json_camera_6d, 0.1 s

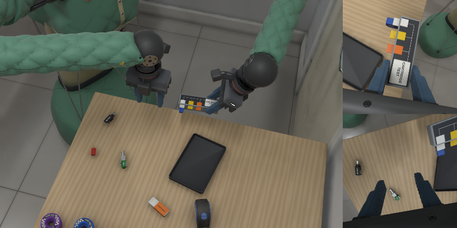R -59 -39 1248, 0 57 82, 96 23 -16, 50. L 114 -29 1296, -54 40 74, 17 -81 56, 35. Camera 1168, 1 -57 -82
{"right": {"position": [-0.059, -0.039, 1.248], "rotation": [0.279, -0.791, 0.545, 0.960, 0.228, -0.161], "gripper": 0.050}, "left": {"position": [0.114, -0.029, 1.296], "rotation": [-0.823, -0.429, -0.373, 0.169, -0.811, 0.560], "gripper": 0.035}}

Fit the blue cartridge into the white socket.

{"right": {"position": [-0.078, -0.044, 1.241], "rotation": [0.279, -0.792, 0.543, 0.960, 0.231, -0.157], "gripper": 0.050}, "left": {"position": [0.108, -0.004, 1.290], "rotation": [-0.830, -0.300, -0.470, -0.022, -0.824, 0.566], "gripper": 0.026}}
